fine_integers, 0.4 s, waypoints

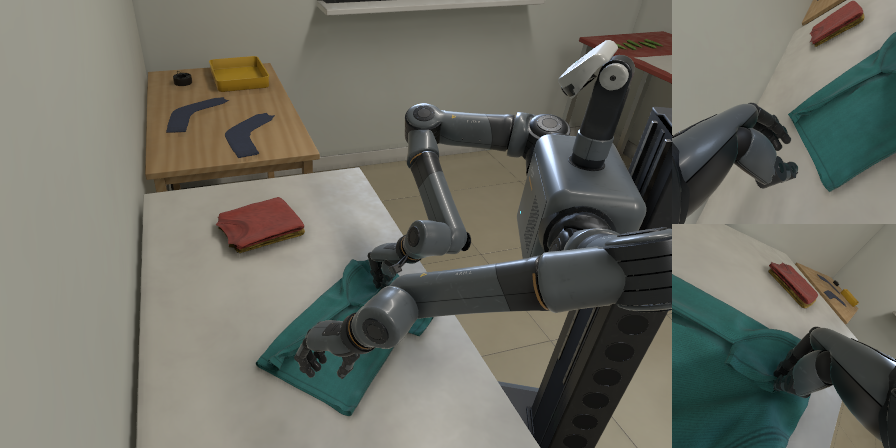R 431 41 818, 0 -1 -100, 78 -62 1, 0, tips 16 37 125, 24 51 125, 6 50 126, -13 47 121. L 487 383 906, 1 0 -100, -94 33 -1, 29, tips 17 -24 123, 26 -70 124, 6 -70 124, -15 -70 121. Base. Camera 368 1000 1671, 15 -80 -58, -98 -20 2
43120,4130,81845,28188,13613,-147,0,1614,3742,12494,2379,5083,12502,560,4974,12594,-1257,4711,12082,48694,38335,90603,-18130,25576,-42,2893,1695,-2422,12310,2561,-6980,12420,560,-6950,12433,-1463,-6986,12109,0,0,0

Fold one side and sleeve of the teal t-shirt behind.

42973,4235,81920,28186,13618,-152,44,1853,5620,11887,2291,4115,12142,560,4432,12293,-1302,4700,12083,48666,38365,90618,-18156,25573,-103,3015,1662,-2323,12327,2607,-7036,12404,560,-6953,12433,-1418,-6995,12105,7,0,6
